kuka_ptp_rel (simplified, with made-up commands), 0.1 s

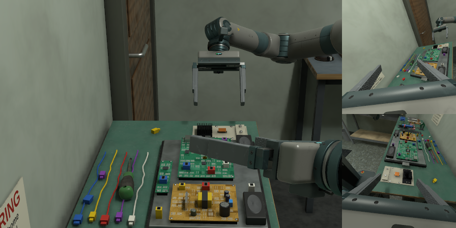R joints 47 57 -38 117 -70 75 -43, 507 -181 78, -3 77 -64, 100 3 0, 128. L joints 6 59 51 102 116 -86 129, 482 549 291, 70 -68 -20, -70 -64 -31, 128. Torso joints 614. Base. Camera 497 1234 629, 10 -92 -39, -99 -10 -2

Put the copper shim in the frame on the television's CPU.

R: PTP_REL {A1 -0.18, A2 -0.13, A3 -0.13, A4 0.19, A5 -0.31, A6 -0.23, A7 0.13}
R: GRIP(88.0)
